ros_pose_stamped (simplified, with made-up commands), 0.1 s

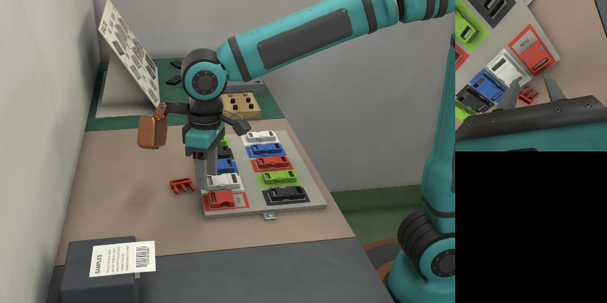R 589 -73 57, 0 0 -100, 51 86 0, 51. Camera 756 857 614, -20 -86 -47, -97 23 -1
pose: {position: {x: 0.5889, y: -0.0727, z: 0.0570}, orientation: {x: -0.263, y: -0.965, z: -0.002, w: 0.001}}
gripper: {position: 0.0505}

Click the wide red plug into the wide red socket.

pose: {position: {x: 0.5981, y: -0.0866, z: 0.0568}, orientation: {x: -0.057, y: -0.998, z: -0.001, w: 0.002}}
